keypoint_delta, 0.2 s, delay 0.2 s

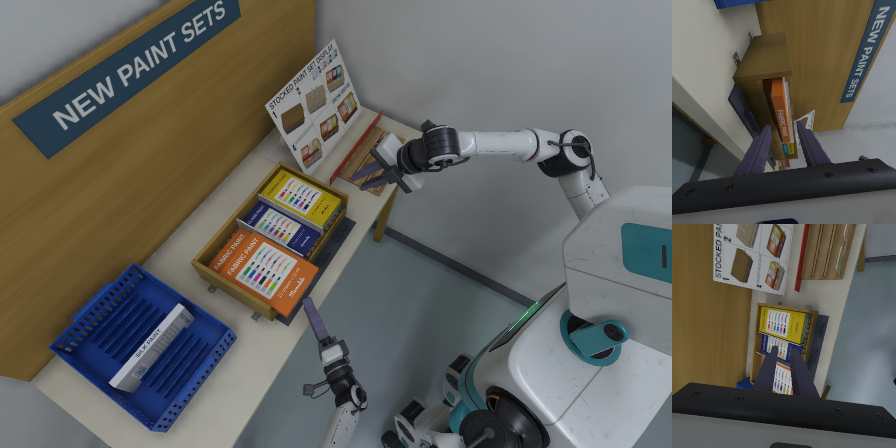R 101 728 568, -50 82 29, 71 57 -41, 22. L -22 973 326, -43 4 90, -4 -100 2, 46. Base. Camera 1057, 5 85 52, 100 -5 0

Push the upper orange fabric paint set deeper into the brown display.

R500500500499501501500501501 L506508533503538501501467501 B500500500
